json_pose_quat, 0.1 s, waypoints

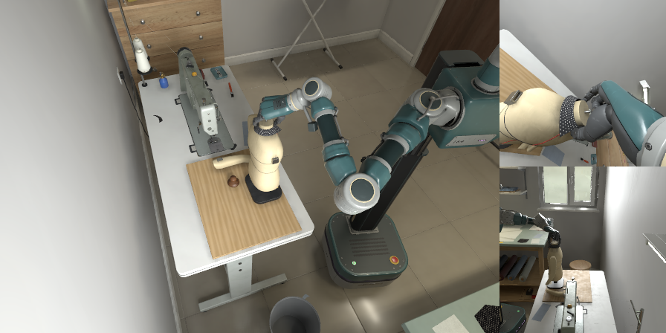R -52 -615 365, -38 -22 -90, 13 -97 18, 38, tips 13 8 124, 15 78 125, 6 45 63, -10 43 56, -22 42 51. Base. Camera 729 -730 1102, -63 5 -78, 7 100 1
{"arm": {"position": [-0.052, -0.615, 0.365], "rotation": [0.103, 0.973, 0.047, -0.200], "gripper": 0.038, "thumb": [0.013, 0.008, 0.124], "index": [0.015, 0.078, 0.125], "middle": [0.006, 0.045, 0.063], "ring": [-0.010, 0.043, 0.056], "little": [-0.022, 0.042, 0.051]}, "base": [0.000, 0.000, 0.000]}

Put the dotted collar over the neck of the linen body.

{"arm": {"position": [-0.052, -0.615, 0.361], "gripper": 0.023, "thumb": [0.013, 0.020, 0.124], "index": [0.016, 0.067, 0.124], "ring": [-0.011, 0.042, 0.056]}, "base": [0.000, 0.000, -0.001]}
